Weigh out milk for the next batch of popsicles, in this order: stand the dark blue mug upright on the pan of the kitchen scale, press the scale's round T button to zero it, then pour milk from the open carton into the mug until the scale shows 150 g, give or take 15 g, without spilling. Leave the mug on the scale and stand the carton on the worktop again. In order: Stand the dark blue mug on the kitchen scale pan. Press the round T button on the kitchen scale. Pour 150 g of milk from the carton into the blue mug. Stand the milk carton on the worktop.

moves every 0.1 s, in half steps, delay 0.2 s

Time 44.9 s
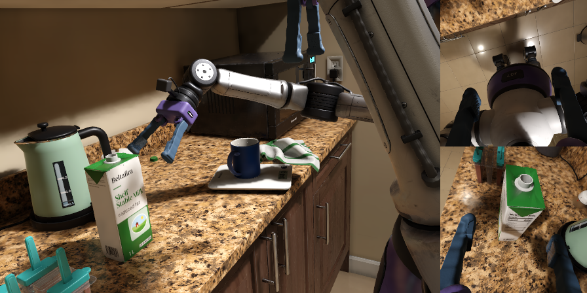C518 R459558429447561441426500567100e562550478 L536515404500600500552500586100e522479328

hold
hold
hold
hold
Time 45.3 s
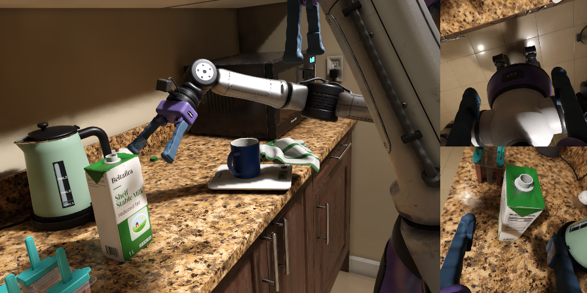C518 R459558429447561441426500567100e562550478 L536515404500600500552500586100e522479328

hold
hold
hold
hold
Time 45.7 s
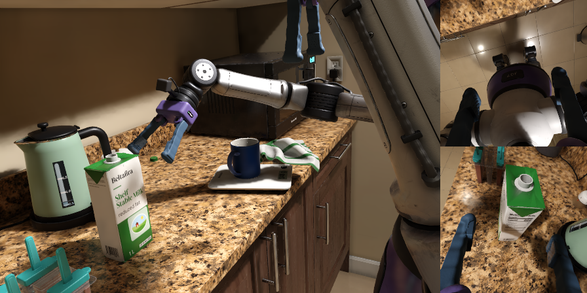C518 R459558429447561441426500567100e562550478 L536515404500600500552500586100e522479328

done
